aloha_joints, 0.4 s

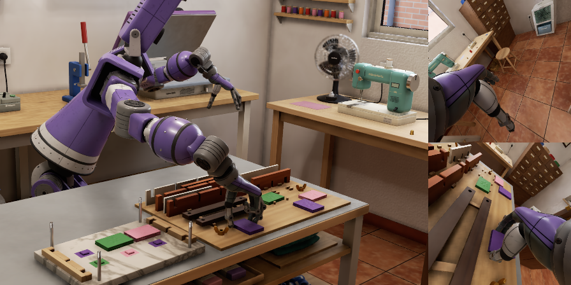R joints 96 82 -71 45 127 -66 -74, 448 -649 24, 3 -5 -100, 90 43 1, 50, tips 15 12 125, 24 74 126, 6 79 125, -10 40 65. L joints 58 70 -8 131 63 -89 41, 455 302 121, 0 0 -100, -100 0 0, 96, tips 15 12 123, 21 -106 124, 4 -106 125, -13 -107 122. Torso joints 361. Base. Camera 267 -2145 654, 6 96 -27, 100 -5 4
[1.014, 1.227, -0.144, 2.286, 1.101, -1.558, 0.713, 1.00, 0.015, 0.012, 0.123, 0.021, -0.106, 0.124, 0.004, -0.106, 0.125, -0.013, -0.107, 0.122, 1.671, 1.430, -1.235, 0.779, 2.209, -1.151, -1.295, 0.52, 0.015, 0.012, 0.125, 0.024, 0.074, 0.126, 0.006, 0.079, 0.125, -0.010, 0.040, 0.065, 0.361, 0.000, 0.000, 0.000]

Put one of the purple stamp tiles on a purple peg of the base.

[1.012, 1.228, -0.143, 2.286, 1.102, -1.557, 0.713, 1.00, 0.015, 0.012, 0.123, 0.021, -0.106, 0.124, 0.004, -0.106, 0.125, -0.013, -0.107, 0.122, 1.692, 1.438, -1.225, 0.792, 2.179, -1.168, -1.273, 0.35, 0.016, 0.027, 0.122, 0.023, 0.063, 0.124, 0.006, 0.071, 0.123, -0.010, 0.040, 0.061, 0.361, 0.000, 0.000, 0.000]
